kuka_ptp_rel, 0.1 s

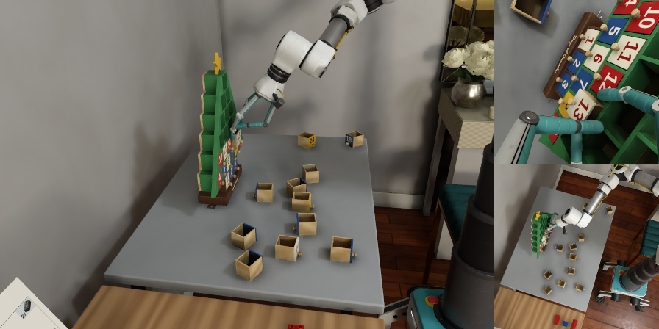R joints 68 38 -100 98 35 -63 85, 686 -144 154, 51 -3 -86, 86 -8 51, 58, tips 0 30 179, 33 19 200, -33 19 200. Torso joints 522. Camera 515 976 653, 12 -88 -47, -99 -12 -5

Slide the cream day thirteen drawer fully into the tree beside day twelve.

PTP_REL {A1 -0.31, A2 1.47, A3 -1.04, A4 2.24, A5 -2.06, A6 0.91, A7 -0.48}
GRIP(58.0)
SET_middle({middle_x 0.0, middle_y -0.1, middle_z -0.9})
